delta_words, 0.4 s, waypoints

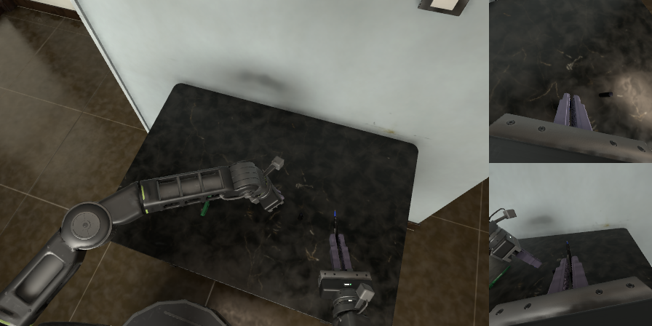R 195 860 198, 3 35 94, 100 1 -4, 9. L 57 953 354, 35 92 17, 47 -2 -88, 7. Camera 1010, -4 90 44, 100 4 0

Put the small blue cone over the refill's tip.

R right 0 close 9 L right 41 up 41 near 13 tipnear 5 ccw 14 tipright 21 close 2
